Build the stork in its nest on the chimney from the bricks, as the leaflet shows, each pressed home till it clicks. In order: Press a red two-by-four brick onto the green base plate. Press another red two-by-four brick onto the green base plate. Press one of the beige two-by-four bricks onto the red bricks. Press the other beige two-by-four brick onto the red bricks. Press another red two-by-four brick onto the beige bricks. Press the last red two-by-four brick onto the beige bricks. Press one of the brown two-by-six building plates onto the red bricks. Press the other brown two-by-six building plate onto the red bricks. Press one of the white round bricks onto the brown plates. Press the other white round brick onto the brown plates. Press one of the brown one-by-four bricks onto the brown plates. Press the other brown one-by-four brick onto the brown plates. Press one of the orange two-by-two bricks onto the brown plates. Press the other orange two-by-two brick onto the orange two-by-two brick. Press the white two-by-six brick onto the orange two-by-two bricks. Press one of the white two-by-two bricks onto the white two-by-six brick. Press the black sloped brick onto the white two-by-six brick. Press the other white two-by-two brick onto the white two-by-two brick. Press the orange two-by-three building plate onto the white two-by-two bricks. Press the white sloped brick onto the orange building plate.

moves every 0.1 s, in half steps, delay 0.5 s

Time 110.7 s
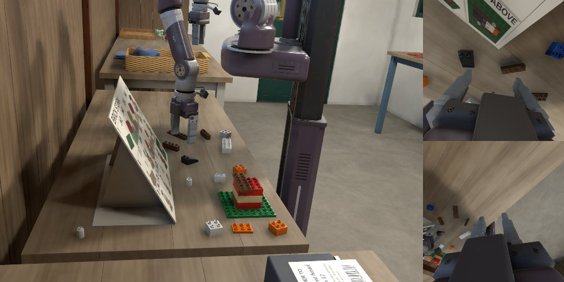C520 R491551681500600500545500589037e522438651 L484614573500600499441501581094e473489584

L491506570502492500500
L493508550
L495506532
L498502514
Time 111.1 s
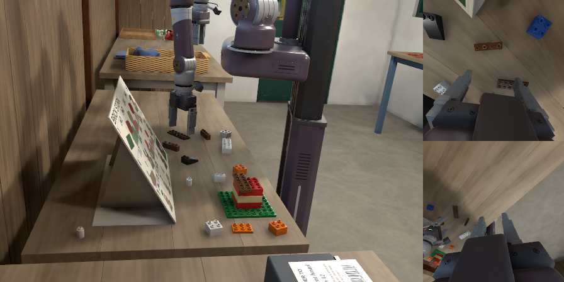C520 R492551681500600500545500589037e522438651 L481615593500600499434501575094e481488594

hold
hold
hold
hold
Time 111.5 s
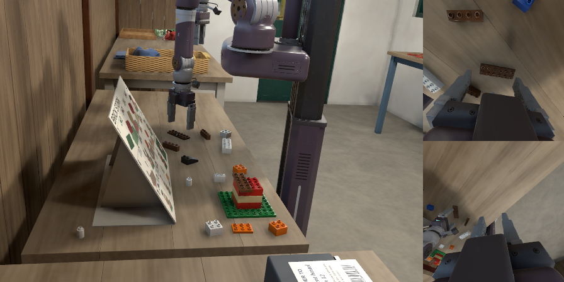C520 R491551681500600500545500589037e522438651 L480616609500600500429501571094e486491600

hold
hold
L502500498
hold
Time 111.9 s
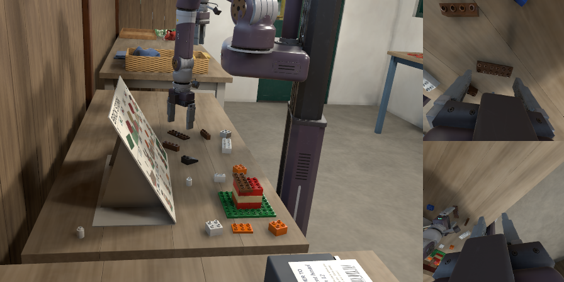C520 R492551681500600500545500589037e522438651 L479617610500600500429500571094e486491600

hold
hold
L500512498
L498524498
L498532498
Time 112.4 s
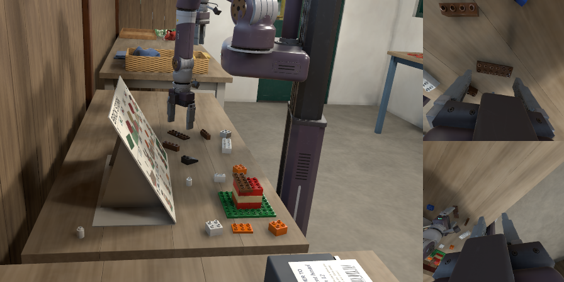C520 R491551681500600500545500589037e522438651 L479617610500600500429500570094e486491600

L500532498
L502524498
L502514498
hold
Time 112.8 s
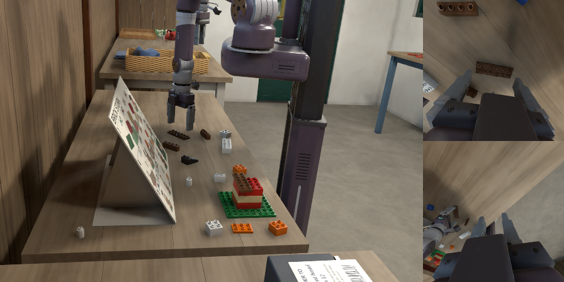C520 R492551681500600500545500589037e522438651 L479620610500600500429500571094e486494601

hold
hold
L500498498500500500460
L500498498500500500460
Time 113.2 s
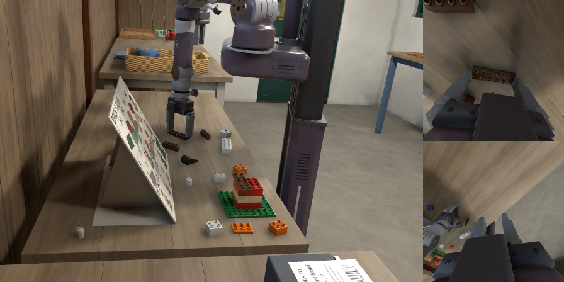C520 R491551681500600500545500589037e522438651 L479625610500600500429500571094e485500601

L502498498502500500490
L502500498502500500490
L500500500500500500490
L500498500
hold
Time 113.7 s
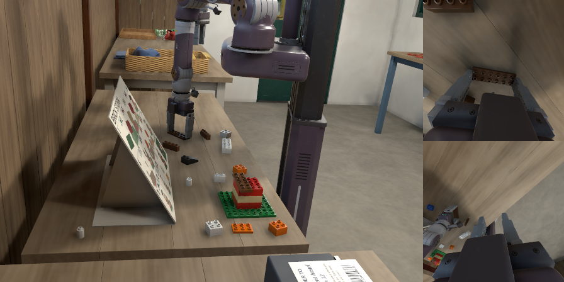C520 R491551681500600500545500589037e522438651 L479626610500600500429500571089e485500601

hold
hold
hold
L504484484
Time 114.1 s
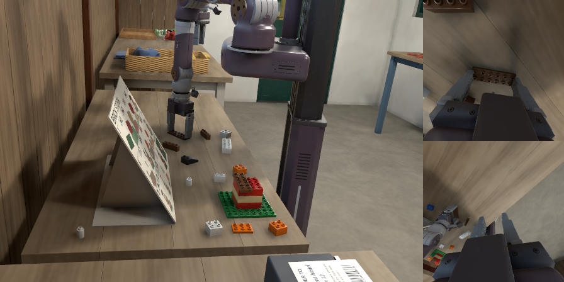C520 R492551681500600500545500589037e522438651 L479626610500600500429500571088e485500601

L507470466
L511462446500504500500
L513460428500506500500
L517458412500510500500
L516458402498512500500
L514460400498512500500
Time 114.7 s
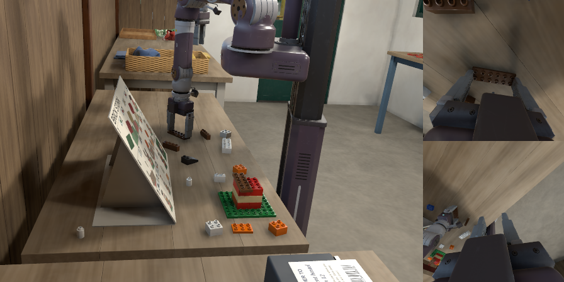C520 R491551681500600500545500589037e522438651 L479623608500600500429500571088e485496600

L510462396498512500500
L506466394498512500500
L500470392498512500500
L494474392496512500500
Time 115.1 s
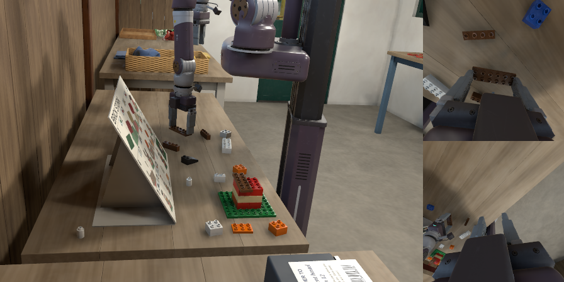C520 R491551681500600500545500589037e522438651 L482615592500600501434499575088e480487591

L490476390496512500500
L490478390498512500500
L488480390498512500500
L486480390496512502500
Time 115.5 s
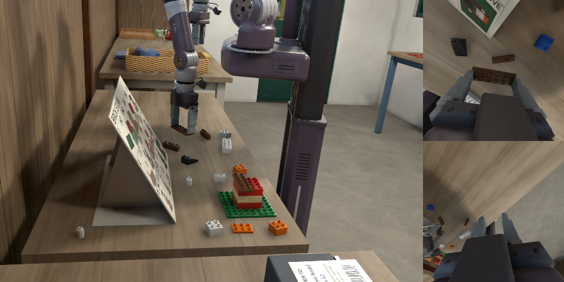C520 R492551681500600500545500589037e522439651 L483607569500600502441499581088e470481574

L488480392496512500500
L490480392496512500500
L498480392496512500500
L516486394496512500500
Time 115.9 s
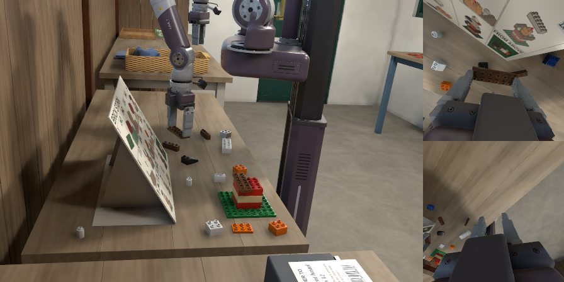C520 R491551681500600500545500589037e522439651 L481602546500600502449499586088e462477543

L538492399498512500500
L565500417498512498500
L585506435496512498500
L595510448496512498500
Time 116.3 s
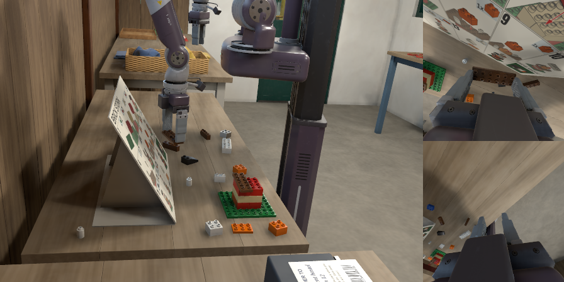C520 R491551681500600500545500589037e522439651 L479598526500600501456499590088e465473521

L601512456498512498500
L603514460498512498500
L603516462498512498500
L603516462498512498500
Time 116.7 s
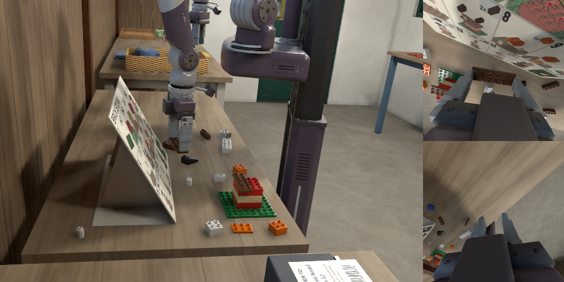C520 R491551681500600500545500589037e522439651 L487596505499600502465498594088e479470497

L601516464498512496500
L589516469498510496500
L576518473500508498500
L550516483500504498500
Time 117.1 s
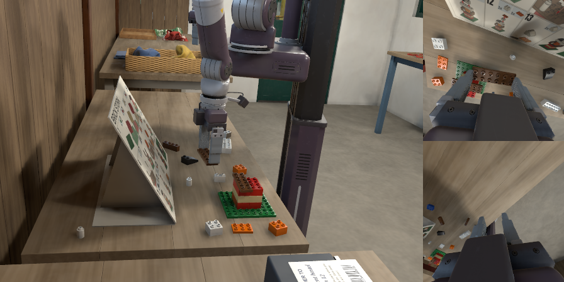C520 R492551681500600500545500589037e522439651 L510599493499600501475499597088e508476474

L528512490
L512506494
L504502498
hold
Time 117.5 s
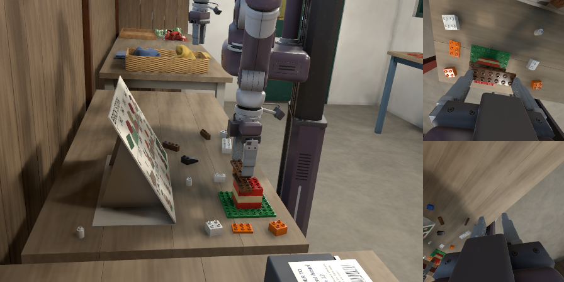C520 R492550681500600500545500589037e522439651 L529603487499600500483499598088e529478470

hold
hold
hold
L498500502
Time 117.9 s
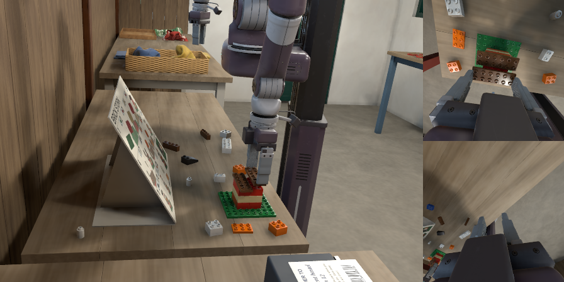C520 R492550681500600500545500589037e522438651 L536605484500600500485500599088e538480469

hold
hold
L500498502
hold
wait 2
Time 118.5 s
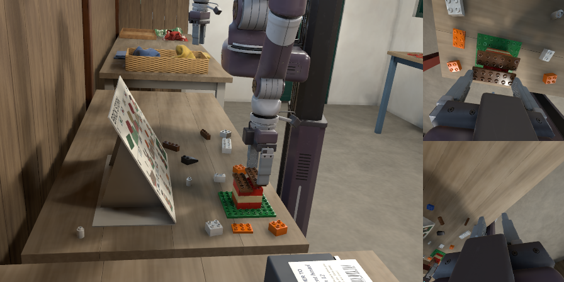C520 R492551681500600500545500589037e522438651 L536606484500600500484500599088e538481469

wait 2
L500506504
L500512506
L500512504
L500508502
L498508502
L498508502
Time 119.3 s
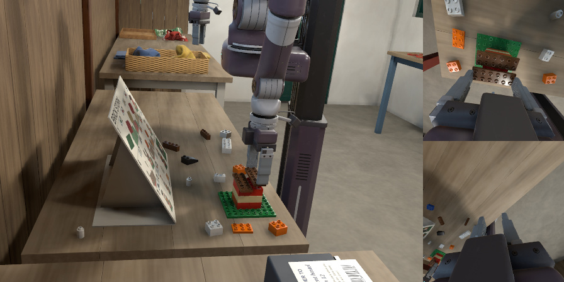C520 R492551681500600500545500589037e522438651 L536606484500600500484499599088e538481469

hold
hold
hold
hold
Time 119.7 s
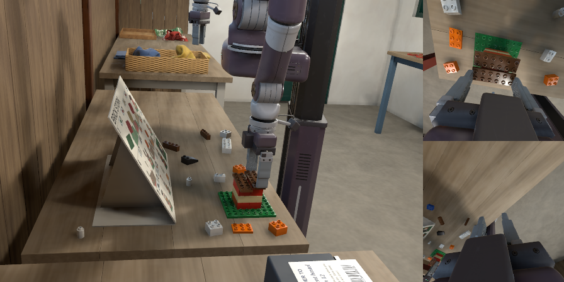C520 R492550681500600500545500589037e522438651 L536609485500600500484500599088e538484468

hold
L498514500
L498524500
L498524500
L498518500
L498510500
L498502500
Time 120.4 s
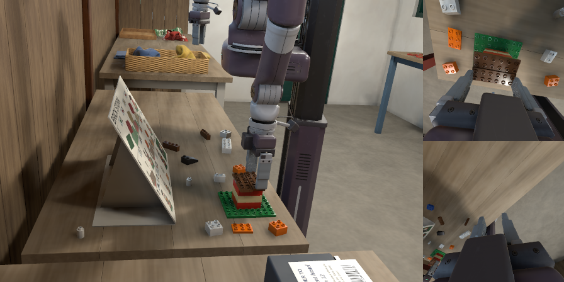C520 R492551681500600500545500589037e522438651 L536609485500600500484500599088e538485468

L498500500
L500500502
L500500502
hold
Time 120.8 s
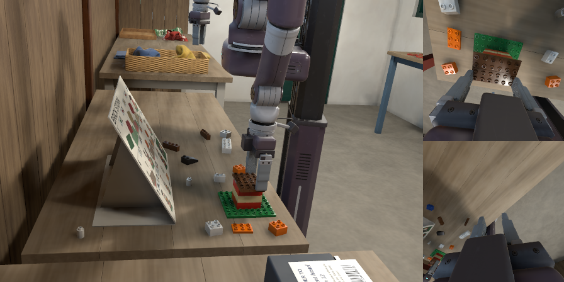C520 R492551681500600500545500589037e522438651 L536610485500600500484500599089e538486467

L500500502500500500510
hold
hold
hold
